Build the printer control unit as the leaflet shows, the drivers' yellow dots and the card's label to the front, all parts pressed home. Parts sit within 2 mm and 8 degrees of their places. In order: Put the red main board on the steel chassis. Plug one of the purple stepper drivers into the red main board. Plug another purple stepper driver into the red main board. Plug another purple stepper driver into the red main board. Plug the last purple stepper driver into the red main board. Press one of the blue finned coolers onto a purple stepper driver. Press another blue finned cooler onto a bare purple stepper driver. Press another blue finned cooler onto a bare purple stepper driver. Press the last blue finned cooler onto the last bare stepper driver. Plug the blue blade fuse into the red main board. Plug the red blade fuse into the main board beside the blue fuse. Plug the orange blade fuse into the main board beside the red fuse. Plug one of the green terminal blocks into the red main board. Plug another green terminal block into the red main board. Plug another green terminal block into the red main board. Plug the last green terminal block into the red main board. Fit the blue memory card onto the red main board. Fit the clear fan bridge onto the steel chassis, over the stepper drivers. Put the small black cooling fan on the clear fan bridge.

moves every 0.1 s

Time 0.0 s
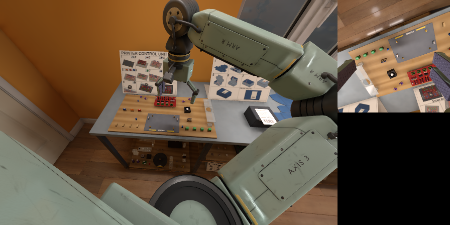C548 R507573337500600500410500543120e578537288 E526548

hold
B502500505
B506500517
B512501533
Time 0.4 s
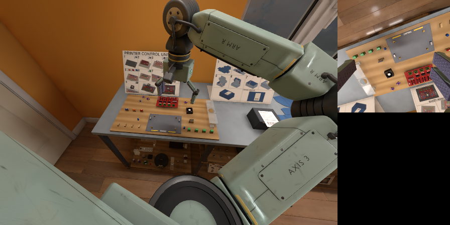C547 R507573338500600500410500543120e579537286 E526548

B518501548
B522501558
B524501563
B524502564
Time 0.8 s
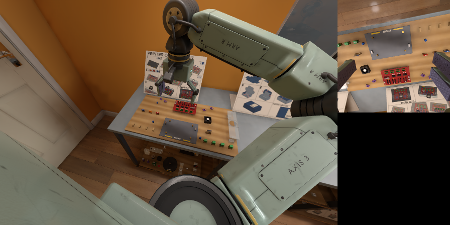C548 R507573337500600500410500543120e580537284 E526548

B523502560
B520501553
B514501540
B509501526
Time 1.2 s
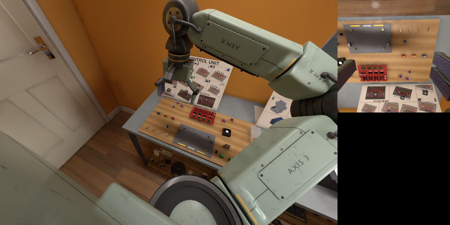C548 R507573337500600500410500543120e578537288 E526548

hold
hold
hold
hold
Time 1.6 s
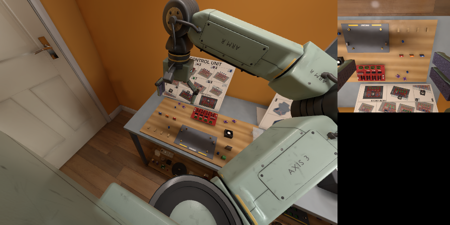C548 R507573338500600500410500543120e578537288 E526548

hold
hold
hold
E490500
E465500
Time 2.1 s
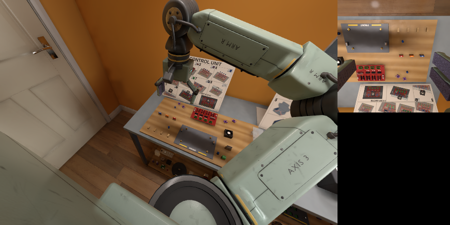C548 R506573338500600500409500542120e578537288 E525548

E437500
E420501
E427501
E452501
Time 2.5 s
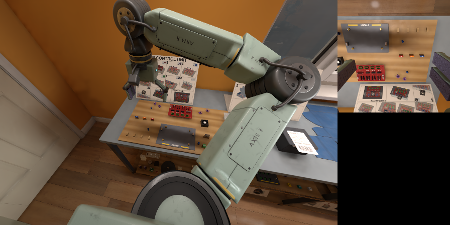C548 R476573335500600500401500515120e558537308 E509548

hold
hold
hold
hold
hold
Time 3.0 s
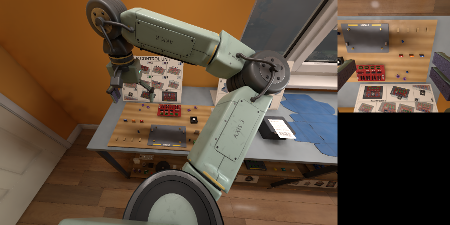C548 R467573332500600500400500507120e551537313 E504548

hold
R503504504500504500492
R507510509500509500500
R513518517500516500500
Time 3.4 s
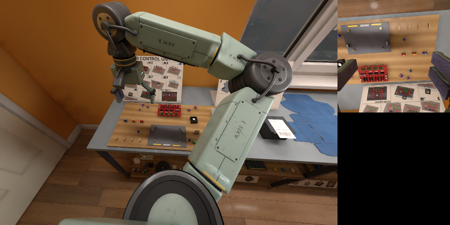C548 R469576335500600500401500516114e553538312 E504548

R518525524500523500500
R521529527500527500500
R523531529500529500500
R523531530501530500500
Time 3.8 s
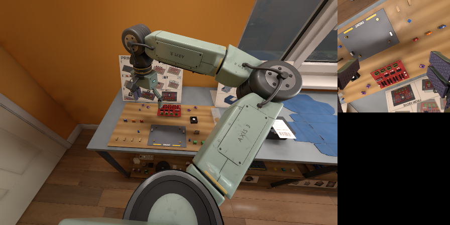C548 R478589347500600499416501555112e558541309 E504548

R522532529501529500500
R523533529501529500500
R522532529501529500500
R522532529501529500500
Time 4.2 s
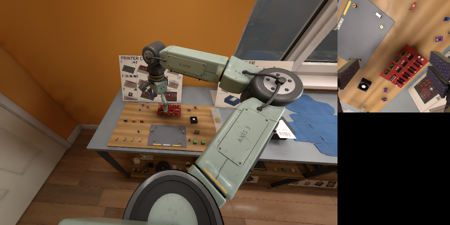C548 R488604360500600499449501586112e561545308 E504548

R521532529501528500500
R522534529501529500500
R520532527501527500500
R517529523501523500500
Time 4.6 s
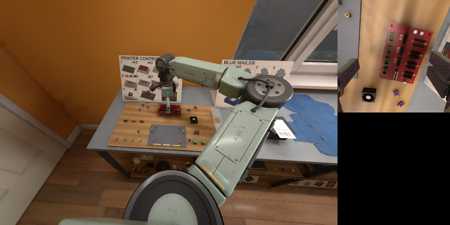C548 R496617371500600500485500599112e562551310 E504548

R514526519501518500500
R509520512501512500500
R505513507501507500500
R502506503
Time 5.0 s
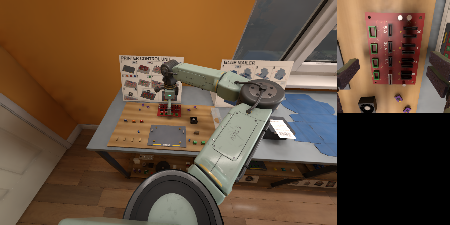C548 R501626377500600500505500600112e562555312 E504548

hold
R500500500
hold
R500501500
R499505500
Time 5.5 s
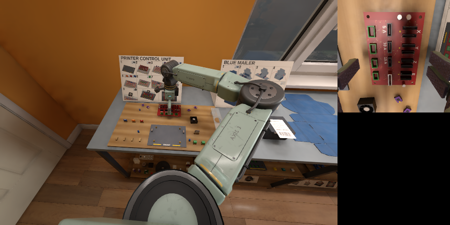C548 R501627378500600501506499600112e562555312 E504548

R498510501
R498513501
R499514500
R500512500
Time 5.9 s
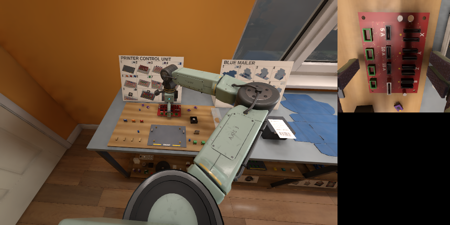C548 R501632378500600500506500600112e562558313 E504548

R500511500
R500507500
hold
hold
R500499500500500500460
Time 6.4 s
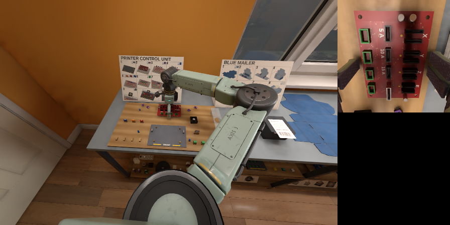C548 R501635378500600500506500600112e562559313 E504548

R500500500500500500460
R500500500500500500460
R500500500500500500460
R500500500500500500460
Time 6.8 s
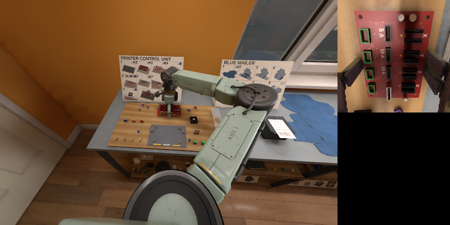C548 R501635378500600500506500600099e562559313 E504548

R500500500500500500490
R500500500500500500490
R500500500500500500490
R500496499
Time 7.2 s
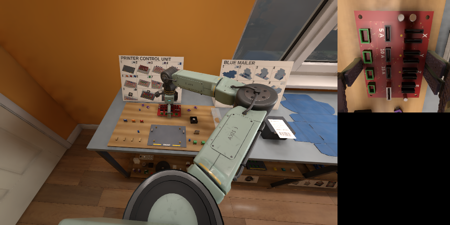C548 R501635378500600500506500600099e562559313 E504548

R499488498
R499483487
R498485469
R498490456e515485478
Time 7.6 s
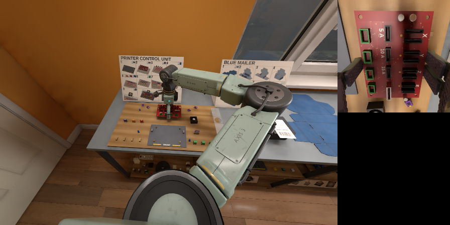C548 R500628369500600501506499600099e565555309 E504548

R497495452e516486476
R497498450
R497500450
R497502452
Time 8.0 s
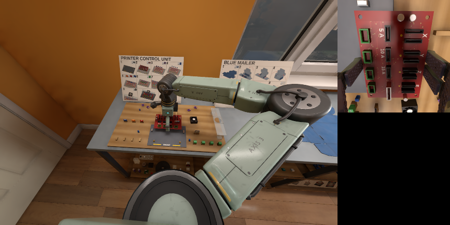C548 R499628347500600501506499600099e572549298 E504548

R497504456
R498507464
R498508477
R499507488
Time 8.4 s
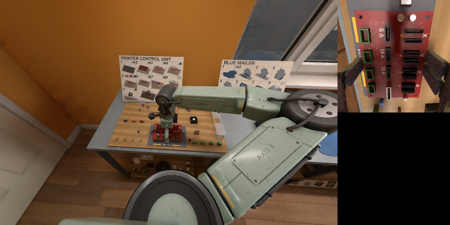C548 R498631333500600501506499600099e575548292 E504548

hold
hold
hold
R500501500
R501503500
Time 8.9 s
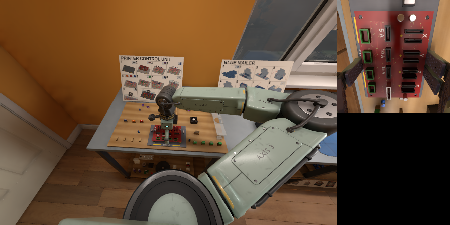C548 R498631333500600500506500600099e576549292 E504548

R501505500
R500506500
R499506500
R500505500
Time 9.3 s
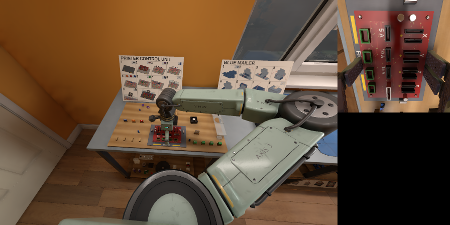C548 R498634333500600500506500600099e576550292 E504548

R500503500
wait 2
R500501500
R500500500500500500510
R500500500500500500509
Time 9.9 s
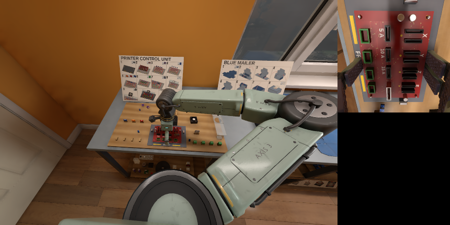C548 R498634333500600500506500600099e576550292 E504548

hold
hold
R500499500
R500491500
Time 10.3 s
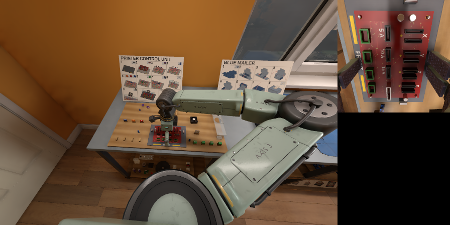C548 R498634333500600500506500600108e576550292 E504548

R499483502500498500500
R495480509500489500500
R490481517500478500460
R485487523499470500460
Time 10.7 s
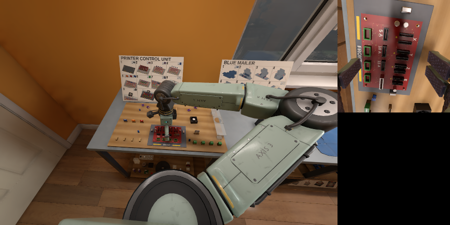C548 R497627336500600501494499600108e574548294 E504548

R483493526499466500460
R483496527500465500460
R483497527501464500460
R483499527501464500460
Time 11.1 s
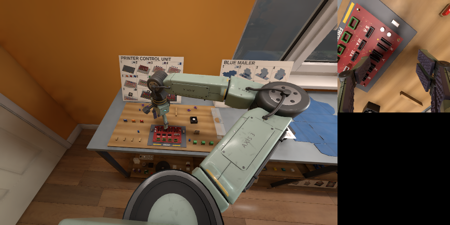C548 R488624348500600500439500580076e567552305 E504548

R483500528501464500460
R483500528501464500460
R483500527500465500466
R483500526500465500500
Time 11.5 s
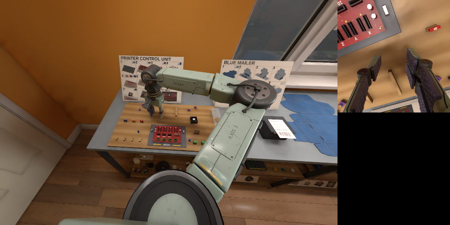C548 R482623359500600500409500542044e559557316 E504548

R483501527501464500500
R483502527501464500500
R483503527501464500500
R483503527501464500500
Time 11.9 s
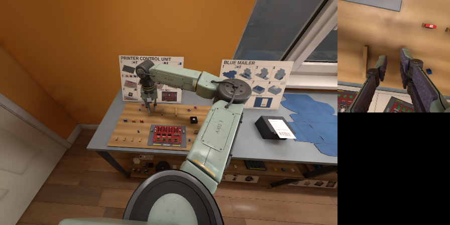C548 R473624373500600499402500482024e549562324 E504548

R483504527501465500500
R484506525501467500500
R487507521501472500500
R491507515501480500500
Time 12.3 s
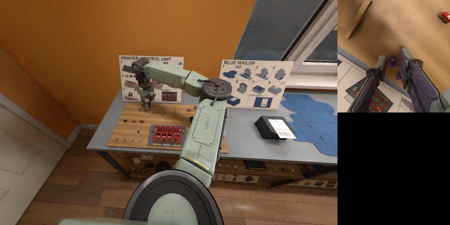C548 R466627384500600500422500437024e539565330 E504548

R495507508500489500500
R498505503500495501500
hold
R500499500501500500500
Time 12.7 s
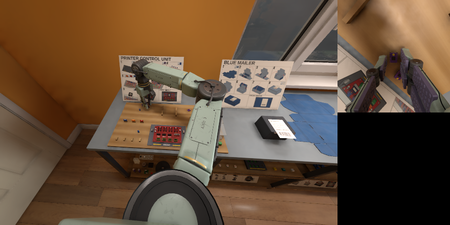C548 R465629386500600499429499430024e537567331 E504548

hold
R500500500500501500500
R500500500500507500500
R500499500500515500500
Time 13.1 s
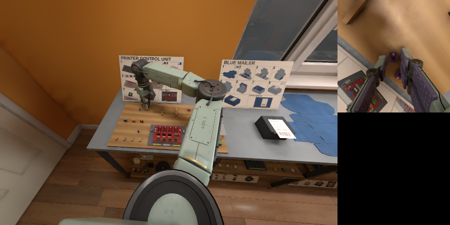C548 R465629386500600500426500433024e537567331 E504548

R500499500500524500500
R500499500500532500500
R500499500500535500500
R500499500500536500500
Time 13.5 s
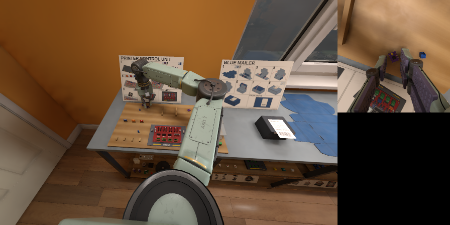C548 R465628386500600500406500465024e537565331 E504548

R500499500500536500500
R500499500500535500500
R500499500500536500500
R500499500500536500500
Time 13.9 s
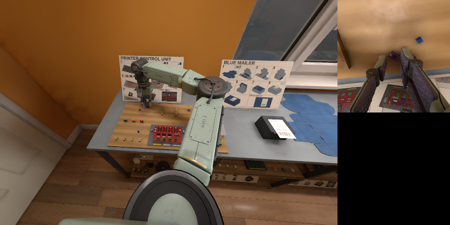C548 R465628386500600500402500518024e537564331 E504548

R500500500500535500500
R500501500500531500500
R500502500500524500500
R500502500500515500500
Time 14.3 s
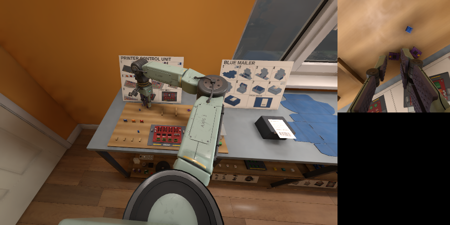C548 R465628386500600500425500566024e536562331 E504548

R500502500500507500500
hold
hold
hold
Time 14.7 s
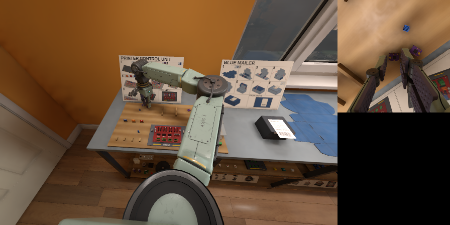C548 R465628386500600500429500571024e536562331 E504548

R500499500500507500500
R500499500500516500500
R500499500500525500500
R500499500500532500500
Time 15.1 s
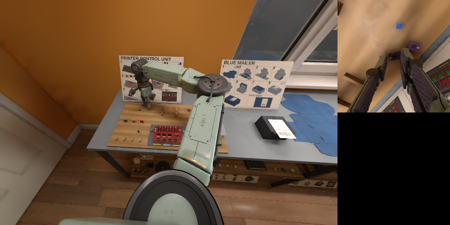C548 R465628386500600500452500588024e536561331 E504548

R500499500500535500500
R500499500500536500500
R500499501500536500500
R500500501500536500500
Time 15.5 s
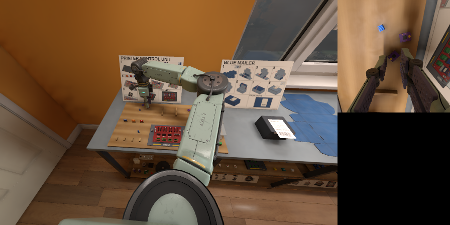C548 R465628386500600500499500600024e536559330 E504548

R500500500500535500500
R500500499500536500500
R500500500500535500500
R500501500500531500500
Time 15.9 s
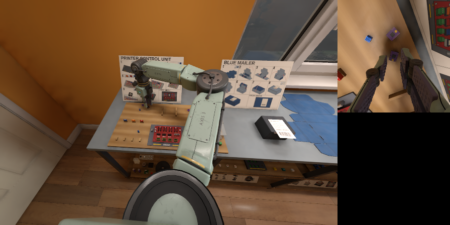C548 R465628386500600500550500586024e535557330 E504548

R500502500500524500500
R500502500500515500500
R500502500500508500500
hold
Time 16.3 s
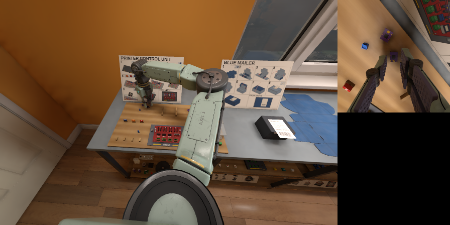C548 R465629386500600500571500570024e535556330 E504548

hold
hold
R500503500
R500507500
R500508500
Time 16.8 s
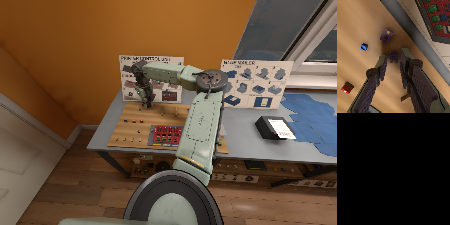C548 R465631386500600500571500570024e535557330 E504548

R500507500
R500504500
R500502500500500500476
hold
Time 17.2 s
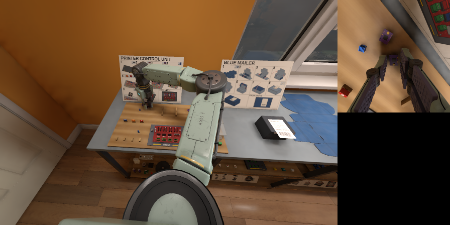C548 R465632386500600500571500570023e535558331 E504548

hold
hold
hold
hold
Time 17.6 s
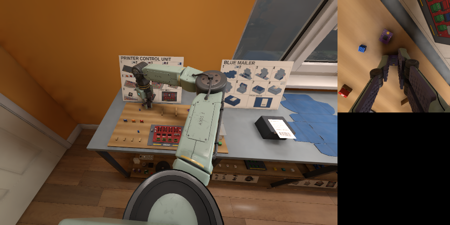C548 R465632386500600500571500570015e535558331 E504548

R500499500
R501491498500501500500
R504483494500503500500
R515481482500509500500
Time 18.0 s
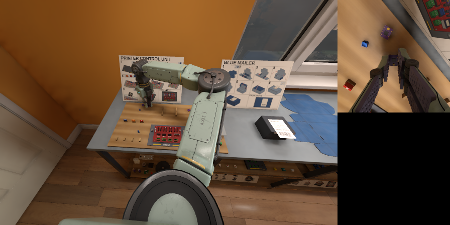C548 R466627384500600500574500567014e536556329 E504548

R526485468500516500500
R532489461500520500500
R532492459499521500500
R533495457499522500500e540498469
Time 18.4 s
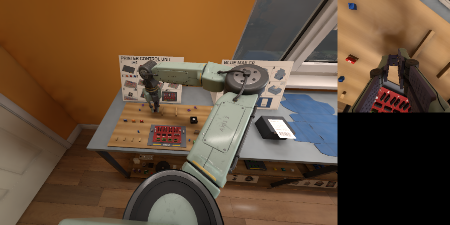C548 R480623367500600501591499542014e552547318 E504548

R534496457499522500500e540503467
R534498458498522500500e536498464
R533499459498521500500e535507464
R530502462499519500500e531510465
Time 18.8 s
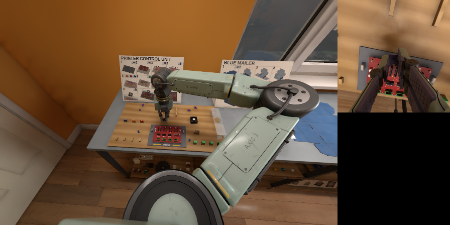C548 R493622351500600501599500515014e569549302 E504548

R527505466499518500500
R519507475499513500500
R511508486499507500500
R505506494
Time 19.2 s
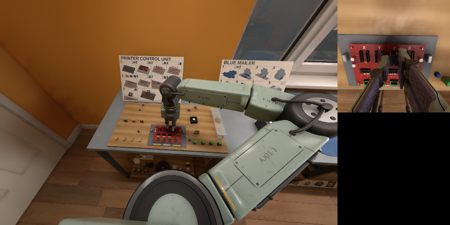C548 R502625340500600500600500495014e577550291 E504548

R501502498500501500500
hold
hold
R500503500
